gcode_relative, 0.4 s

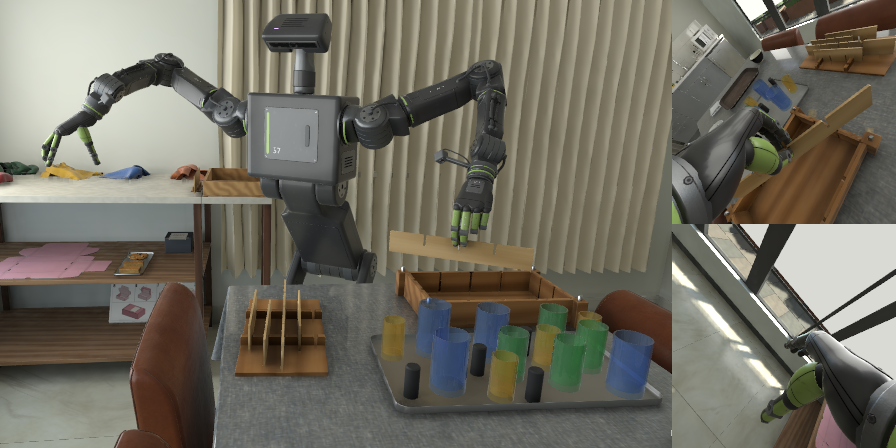R 354 -524 1008, 0 0 -100, 78 -63 0, 96, tips 15 -12 123, 21 106 124, 4 106 125, -13 107 122, -28 104 102. L 275 507 911, 3 -5 -100, -100 3 -3, 0, tips 16 -40 123, 22 -56 125, 4 -55 123, -10 -40 66, -22 -39 59. Base. Camera 1454 669 1219, -91 -35 -24, -37 93 4

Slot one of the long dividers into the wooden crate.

T1 G91 G1 X-0.6 Y0.5 Z0.1
T2 G91 G1 X-44.4 Y38.5 Z-24.9 A-0.5 B-0.2 C18.3 S0.0
